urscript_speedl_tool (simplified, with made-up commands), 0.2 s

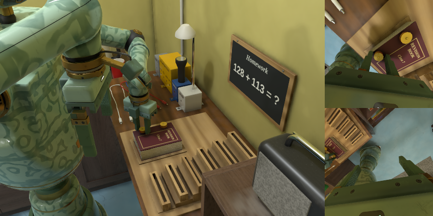R -136 341 440, 0 100 0, -9 0 -100, 110. L -105 664 847, 0 100 0, 84 0 -54, 35. Base. Camera 738, -3 56 83, 100 5 0

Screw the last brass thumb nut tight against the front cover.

right: speedl(in_tool([0.000, 0.000, 0.000, 0.00, 0.00, 0.00]), a=5)
right: rq_move(0)
left: speedl(in_tool([0.002, 0.002, -0.004, -0.01, -0.01, -2.24]), a=5)
left: rq_move(174)
set_base([0.000, 0.000, 0.00])
